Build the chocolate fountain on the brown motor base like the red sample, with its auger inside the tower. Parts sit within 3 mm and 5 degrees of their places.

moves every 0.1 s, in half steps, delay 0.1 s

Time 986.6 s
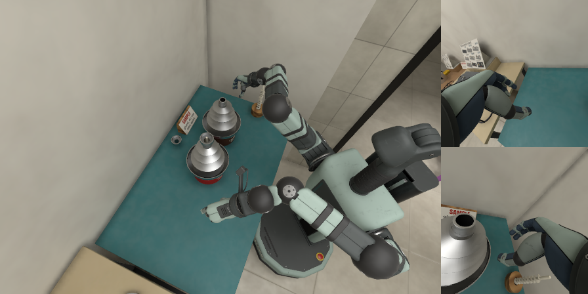C560 R527711453477597496458494591040t513511605i520564606m505563605r492533555e547645371 L498683303483593533590500544032t513491605i513431606m506463562r492466555e588642263

R591516561514502487500t500502500
R591516561513502489500t500508498i500492498m500493498r500501498
R589516561513504489500t499501500i500499500m500499500r500501500
R581516552511504490500t500505499i500498499m500499499e515510560
R572514542508502492500t500499501i500503501m500503501r500500501e515510552
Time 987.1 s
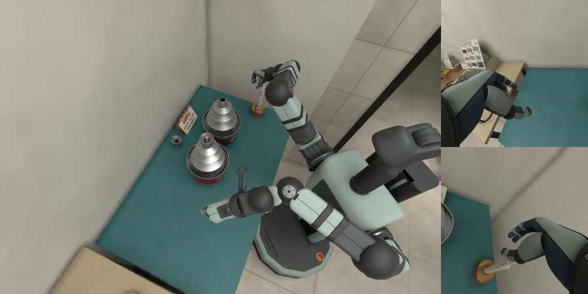C560 R553716471489599509460487591023t513521604i520557605m505556604r492534555e552645391 L498683303483593533590500544032t513491605i513431606m506463562r492466555e588642263

R555502527508500494500e512506534
R536490514507500496500e507500512
R517488505t500499500
hold
hold
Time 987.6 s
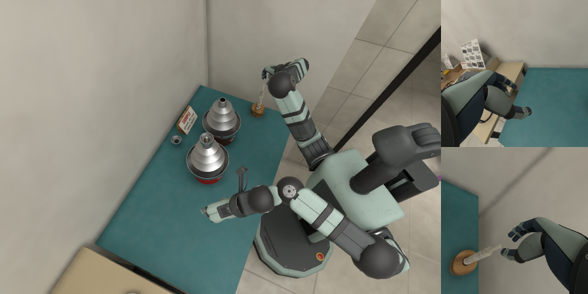C560 R563716477493599514459484590026t513520605i520559606m505559605r492534555e555645395 L498683302483593533590500544032t513491605i513431606m506463562r492466555e588642263

hold
hold
hold
R501512504500502500500
R499528510
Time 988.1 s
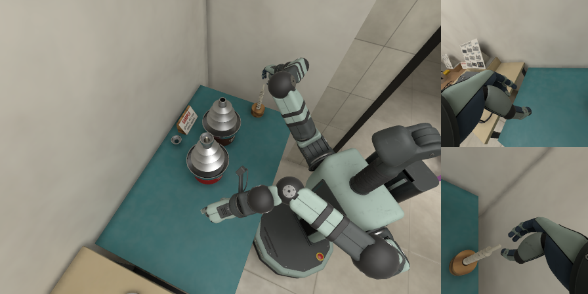C560 R563716477493599514459484590026t513520604i520559606m505559605r492534555e555645395 L498683303483593533590500544032t513491605i513431606m506463562r492466555e588642263

R499540510
R500544508t500502500i500498500m500499500
R501538502
R502526499t500506499i500496499m500498499r500500499
R503512497t500502500i500498500m500498500r500499500
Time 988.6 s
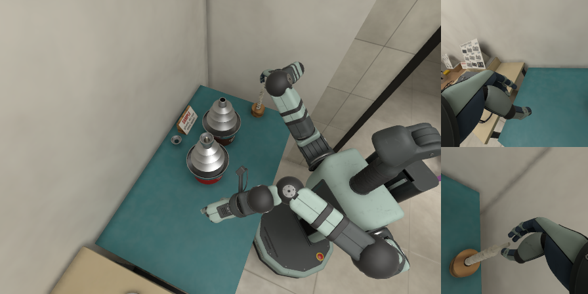C560 R562727479494599514460485590024t513521604i520557606m505558605r492534555e554649401 L498683303483593533590500544032t513491605i513431606m506463562r492466555e588642263

Rt500503500i500498500m500499500
Rt500505499i500497500m500498500r500500499
Rt500501500i500498500m500498500r500500501
Rt500503500i500496500m500496500
Ri500495500m500496501r500500501
Rt500503500m500496500
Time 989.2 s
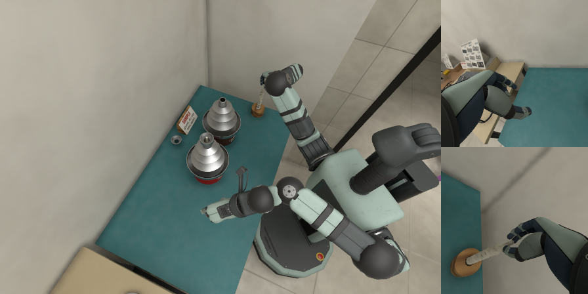C560 R563728479494599514460485590013t513527604i520551605m505553605r492534556e553650401 L498683303483593533590500544032t513491605i513431606m506463562r492466555e588642263

Rt500503500i500495500m500495500
Rt500503500i500495500m500495500
Rt500503500i500495500m500495500
Rt500503500i500494500m500495500
Rm500495500
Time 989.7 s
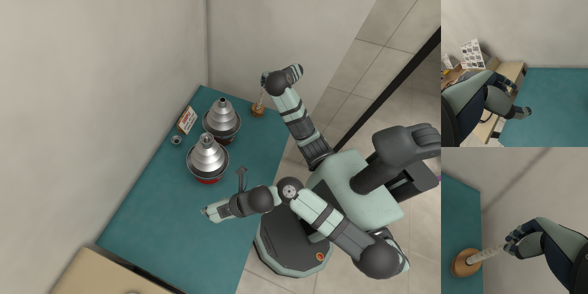C560 R563728479494599514460485590004t513530604i520546606m505547605r492534556e553650401 L498683303483593533590500544032t513491605i513431606m506463562r492466555e588642263

Rt500501500i500498499m500499500
Rt500505498i499497498m500499498r500500499
Rt501510497i499496498m500497498r500500497
R502498499t501511496
R502484499t502509497i500500499
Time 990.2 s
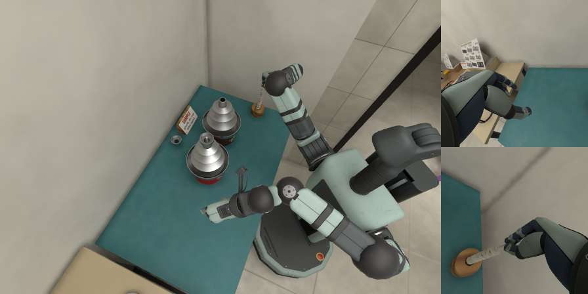C560 R562728479494599514460485590000t512531604i520540605m505546605r492534553e553650401 L498683303483593533590500544032t513491605i513431606m506463562r492466555e588642263

R502468499m500496498r500500498
R502458501i500501500r500500498
R504456499r500500498
R504460499
R502466499i500501500r500500498
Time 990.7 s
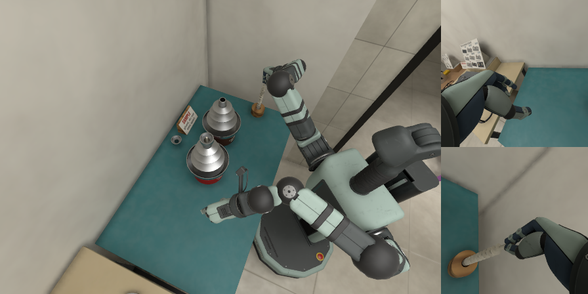C560 R563718479494599514460485590000t512531604i519540605m505546605r492534551e555646397 L498683302483593533590500544032t513491605i513431606m506463562r492466555e588642263

R502480501
hold
R502498499t502507498r500501498
hold
R501494496
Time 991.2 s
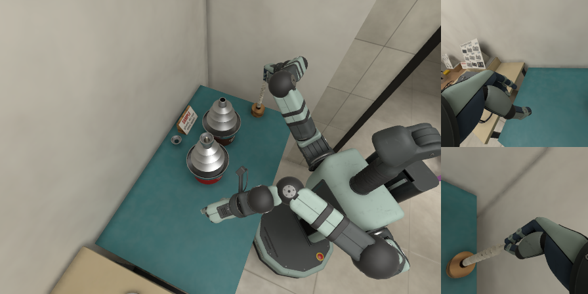C560 R563716479494599514460485590000t512531604i519540605m505546605r492534548e555645396 L498683303483593533590500544032t513491605i513431606m506463562r492466555e588642263

R498480491502494501500
R492462483504488501500t502509498m500494497r500501499
R478446465507482504500e502482461
R464436447509478504500
R454428438507478504500
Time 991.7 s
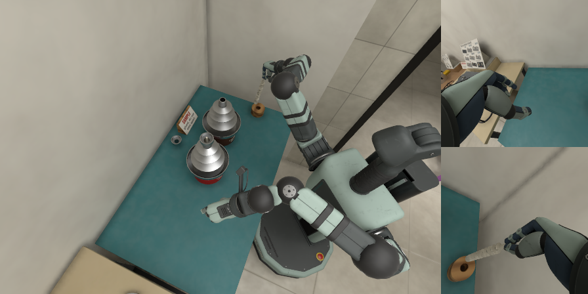C560 R557706473490598518450480584000t513531605i519541605m506546605r492536547e556641388 L498683303483593533590500544032t513491605i513431606m506463562r492466555e588642263

R450422439505478503500
R451418444505480503500
R454414448507482504500
R455412451505482503500e509490442
R455412451505484503500
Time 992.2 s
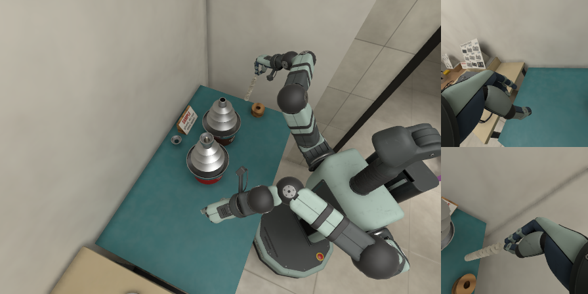C560 R545687460484597521438474574000t513532605i519541605m506546605r492536547e558637373 L498683302483593533590500544032t513491605i513431606m506463562r492466555e588642263

R453412452505484503500
R451410452505484503500
R453410452503484503500
R451412450503486503500e538486467
R448420447505486503500
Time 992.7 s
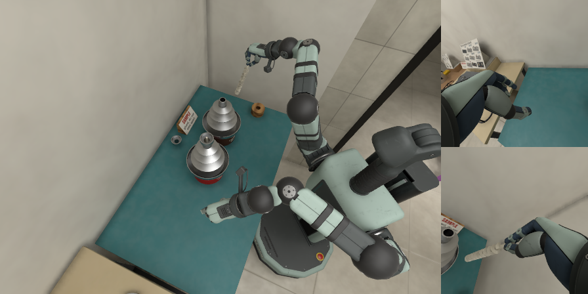C560 R532664447479595522428470563000t513532605i519541605m506546605r492536547e563635361 L498683302483593533590500544032t513491605i513431606m506463562r492466555e588642263

R444430444507484506500
R449460443505484505500
R456488449505486503500
R470508463503490503500
R487514478501492502500
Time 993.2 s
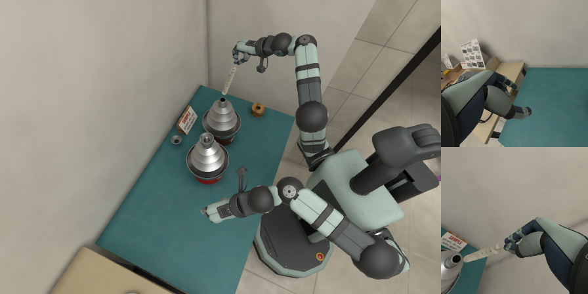C560 R517653433473593524422464551000t513532605i520541605m506546605r492536547e567634352 L498683302483593533590500544032t513491605i513431606m506463562r492466555e588642263

R496512484501494502500
R499504489502494501500
hold
R503498497
hold
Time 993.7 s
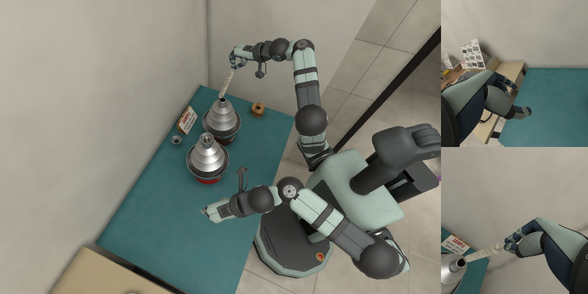C560 R516655431472593523420464548000t513532605i520541605m506546605r492536547e567635350 L498683303483593533590500544032t513491605i513431606m506463562r492466555e588642263

hold
hold
hold
hold
R504498499
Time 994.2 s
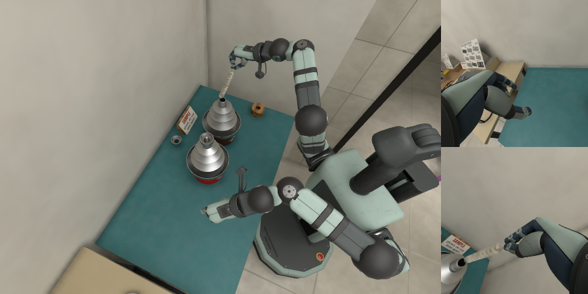C560 R516655431472593523420464548000t513532605i520541605m506546605r492536547e567635350 L498683303483593533590500544032t513491605i513431606m506463562r492466555e588642263

hold
hold
R507500498
R510504494
R510504492
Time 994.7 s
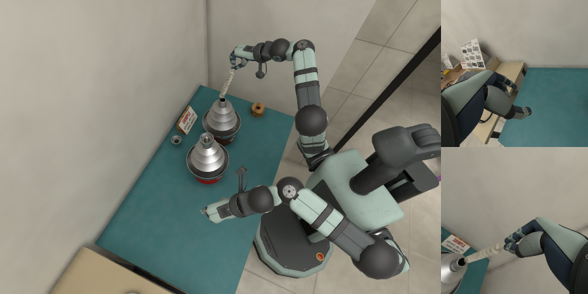C560 R517655431472593523420464548000t513532605i520541605m506546605r492536547e567635350 L498683303483593533590500544032t513491605i513431606m506463562r492466555e588642263

R510506492
R510508494
R510508494
R510506494
R508502494
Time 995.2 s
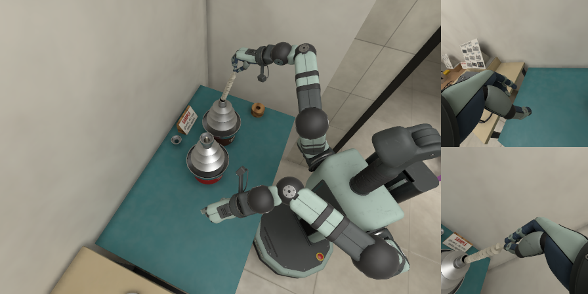C560 R518658429471593523420463548000t513532605i520541605m506546605r492536547e568635348 L498683303483593533590500544032t513491605i513431606m506463562r492466555e588642263

R508502494
R509502496
R510502494
R510502494t502510496m499493497
R507504496t502511496
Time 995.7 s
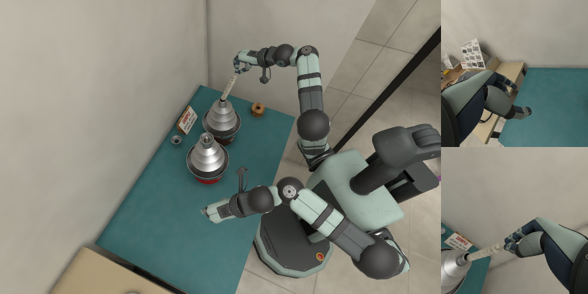C560 R520658428471593524420463548000t513532605i520541605m506546605r492536547e568635346 L498683302483593533590500544032t513491605i513431606m506463562r492466555e588642263

R504504499
R500506500t501511496i500499499m499492496
R497510503t501512495e485506500
Rm499491496
Rt501510496m500492496
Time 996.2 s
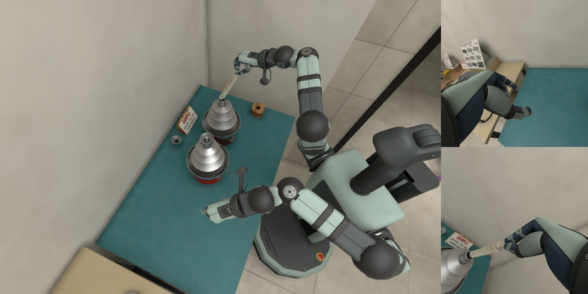C560 R520660428472593524420464548000t514533604i520540605m505546605r492536547e567636346 L498683302483593533590500544032t513491605i513431606m506463562r492466555e588642263

Ri500501500
hold
Rt500510496m500493497
hold
R498496501499500498500t500511496
